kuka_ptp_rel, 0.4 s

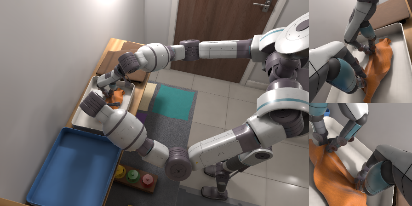R joints 72 11 -55 79 34 -82 38, 819 103 367, 1 1 -100, 97 24 2, 0, tips 20 48 154, 30 60 154, 6 59 154. L joints 65 27 -24 74 67 -92 -38, 814 227 402, 1 -1 -100, -50 86 -2, 0, tips 21 -47 153, 30 -63 154, 6 -60 154. Torso joints 569. Base. Camera 420 898 1522, 10 -57 -82, -97 -23 4

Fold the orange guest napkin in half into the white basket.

R: PTP_REL {A1 0.81, A2 0.09, A3 0.68, A4 0.71, A5 0.34, A6 -1.08, A7 -0.10}
R: GRIP(0.2)
L: PTP_REL {A1 -0.08, A2 0.27, A3 0.16, A4 0.72, A5 -0.78, A6 0.27, A7 1.98}
